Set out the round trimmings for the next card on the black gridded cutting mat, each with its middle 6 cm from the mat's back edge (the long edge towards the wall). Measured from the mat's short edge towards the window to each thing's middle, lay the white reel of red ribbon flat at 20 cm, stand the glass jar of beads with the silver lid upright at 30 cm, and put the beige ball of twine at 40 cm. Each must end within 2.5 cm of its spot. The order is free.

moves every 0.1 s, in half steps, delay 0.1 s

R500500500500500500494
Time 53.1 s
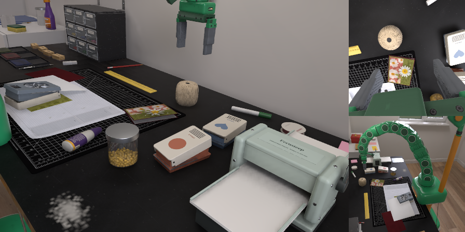C526 R517548453500600500569500428094e467440432

R511506495
R528512487500502500500
R553520477500508498500
R576530470502516496500
R590536463503524494500
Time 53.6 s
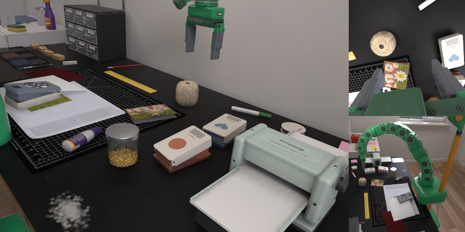C526 R527553449500600501564500424088e475446429

R599538460503528492500
R599540460503530490500
R601536458503530490500
R599540458503530492500
R603538459503530490500
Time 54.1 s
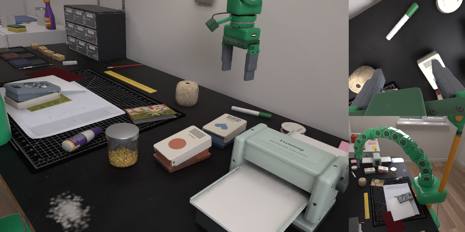C526 R554563438506600502542499409088e492461423

R601542458503530490500
R603536461503530488500
R599536462503528490500
R593536462503524492500
R580530466503518492500e547574477
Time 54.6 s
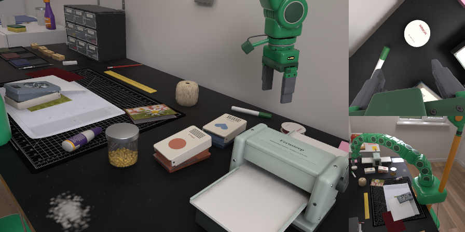C526 R580574428513599502517500402088e508483419

R561524476
R536514486
hold
R504500498
hold
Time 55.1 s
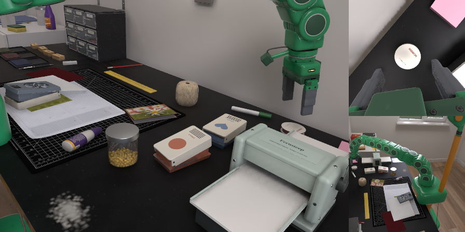C526 R589577424515599502514500401088e513492416

hold
R502516500500502500500
R506534499
R508554499
R510566497
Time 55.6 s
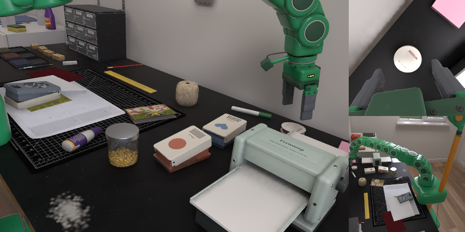C526 R590584424515599502513500401088e514498416

R510560499
R510542499
R506530501
R502522500
hold
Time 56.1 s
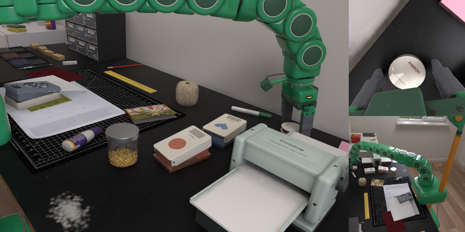C526 R592595424515599502513500401088e517508417

R500502500
R500500500500500500472
R500500500
hold
hold
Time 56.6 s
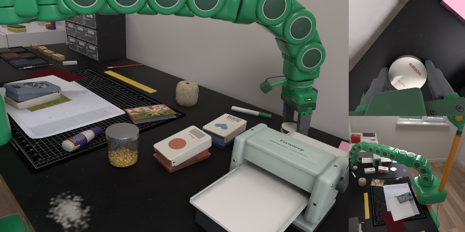C526 R592596424515599502513500401065e517509417

hold
R500498500500500500494
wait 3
R500482500
R496464502
R479454508
R460454514500498500500
R448456519500496500500
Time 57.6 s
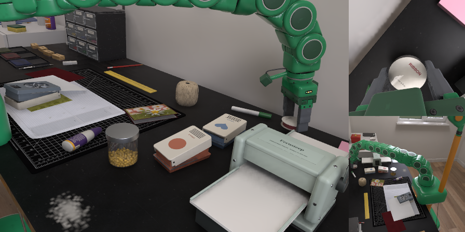C526 R589589425516599502513500401065e513497417

R439464524500494500500
R431468527500494502500
R422474530500492502500
R412476533500490502500
R404476536500488502500
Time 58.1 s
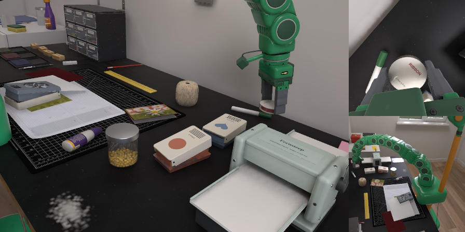C526 R568579433516599503520500402065e501475420

R399480538500486502500
R399480538500486502500
R399482538500488502500
R399484540500488502500
R401484540500486502500
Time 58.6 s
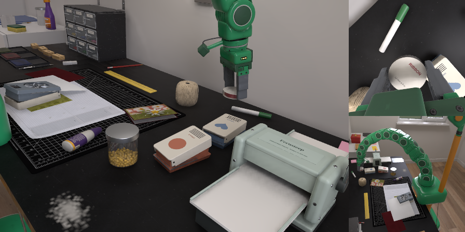C526 R543575442516599505530500405065e483460426

R397488537500486504500
R399488540500488502500
R399490542500488502500
R397494539500486502500
R399494540502486502500
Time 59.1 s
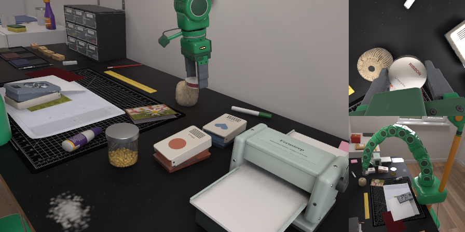C526 R514571453515599506542499409065e466450433

R397502539502488502500
R399506540500488502500
R399512540500486502500
R401524540500486502500
R405534538500488502500
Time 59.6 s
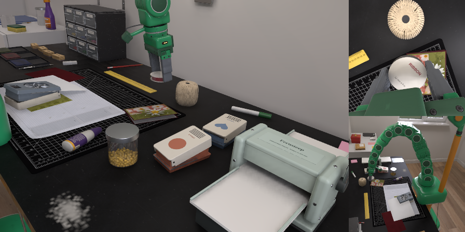C526 R489574462514599508552499414065e450447442

R416552533500490502500
R435570527502492500500
R458572520
R479564508
R494550501
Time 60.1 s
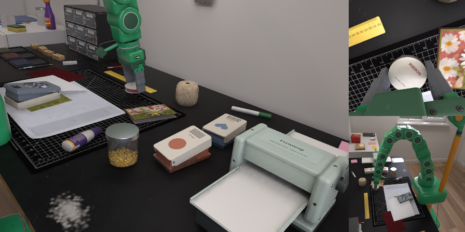C526 R471591469513599509557500418065e448459453

R500532502500498500500
R500514500
R500504500500500500500
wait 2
R500502500500500500515
R500500500
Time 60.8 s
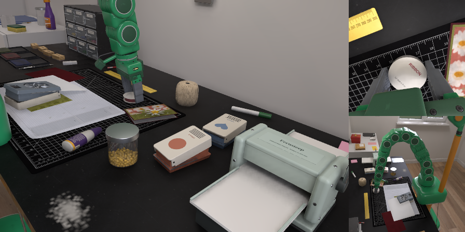C526 R471595469513599509558500418065e450462454

hold
hold
hold
hold
hold
hold
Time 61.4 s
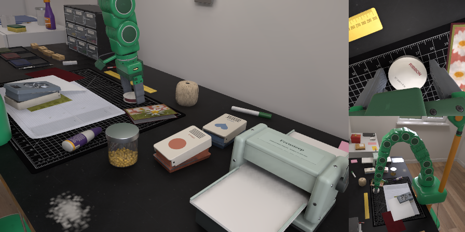C526 R471595469513599509558500418080e450462454

R496484498
R498466498
R517448496500502502500
R541440496498504504514
R563444497495508508500
R577452498495510510500
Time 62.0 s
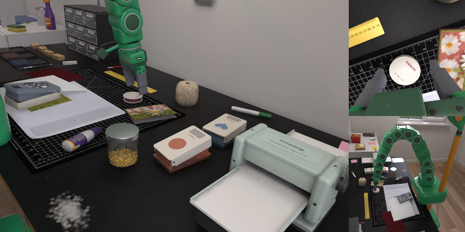C526 R478582468510599507555500417094e450452448

R585458497495510508500
R587464497495508508500
R589466497495508508500
R591468500495510508500
R589476499495510508500
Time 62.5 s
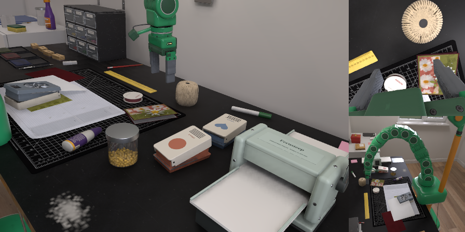C526 R502572467503600502548501412094e463451445

R581484499495506506500
R559498498498504502500
R538510500
R516512500500500500500
hold
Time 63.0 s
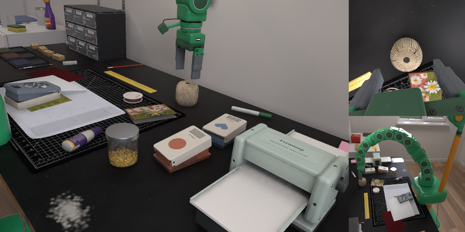C526 R516572467500600500544500410094e473456446

hold
hold
hold
R500514502
R500532504
R500554504498500500500
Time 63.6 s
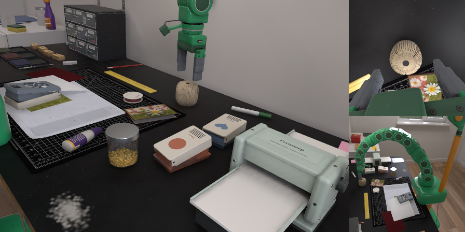C526 R516575468500600500545500411094e474458446

R500566502
R500562500
R500546500
R500530500
R500520500
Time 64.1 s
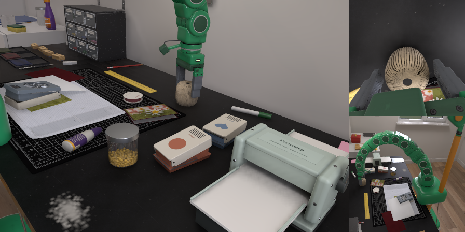C526 R516589468500600499545500411094e478468449

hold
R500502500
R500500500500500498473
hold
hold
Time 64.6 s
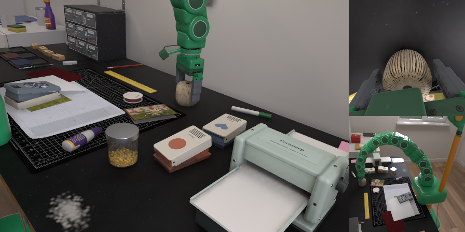C526 R516590468501600500545499411083e478469450

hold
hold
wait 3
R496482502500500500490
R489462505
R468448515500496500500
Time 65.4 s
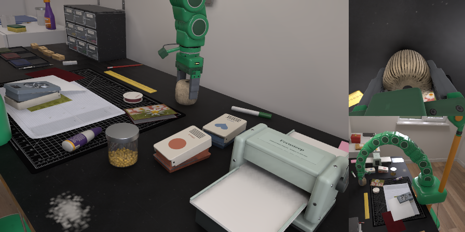C526 R515586468501600500545499411072e476465449

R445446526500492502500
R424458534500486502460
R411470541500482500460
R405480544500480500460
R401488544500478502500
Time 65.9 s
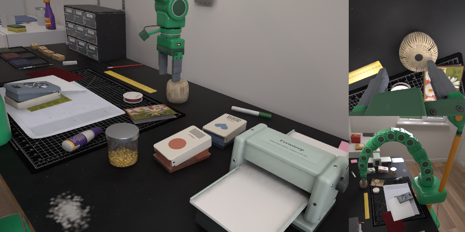C526 R495577477501600500556499417073e460454456

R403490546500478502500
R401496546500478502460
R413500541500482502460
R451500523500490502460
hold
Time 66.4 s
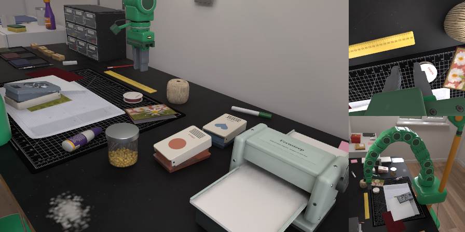C526 R473575488501600500569499427011e444450464

R498500500
hold
R506494497500500500540
R517482492500502500540
R536476482500508500540
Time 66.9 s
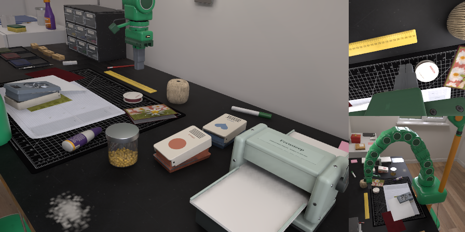C526 R475573486500600500568499427021e445449463

R563480471500514500540
R584490463500520500540
R593498460500522500540
R591502457500522500536
R589504459500522500500
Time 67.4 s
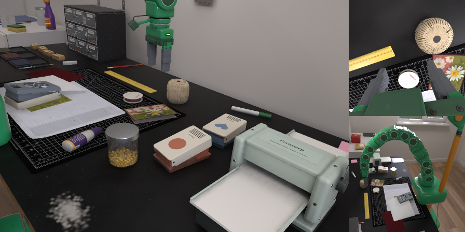C526 R498571476500600500553500415093e459451454

R576504464500516500500
R553504471500508500500
R534502485500504498500
R515502496
hold
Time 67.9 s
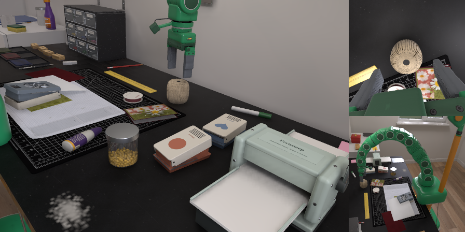C526 R508572471500600500548500412093e468454449

R500500500
hold
R500508500
R498524502
R498544502
R498562502
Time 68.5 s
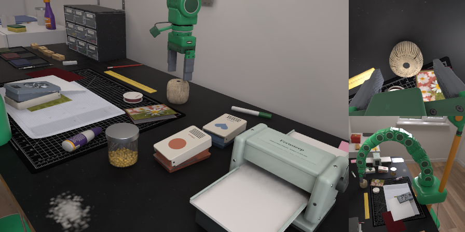C526 R508577471500600500548500412093e470457450

R500564500
R502552500
R502538500
R498526500
R498514500
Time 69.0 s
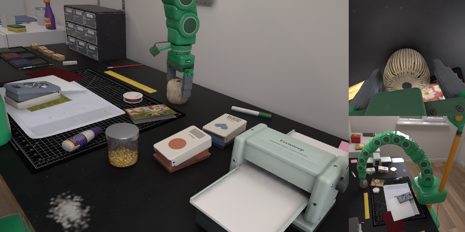C526 R508590471500600500548500412093e474467452

hold
R502500500500500500474
hold
hold
hold
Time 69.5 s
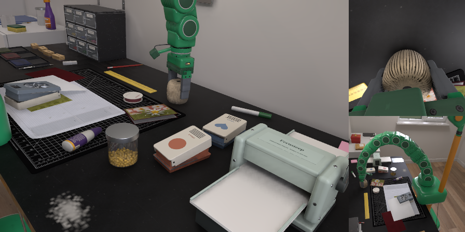C526 R508591471500600500548500412072e474467453

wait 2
R496480502500500498490
R487462505500498498490
R466448517500496500490
R441446528500492502500
R420454536500484502500
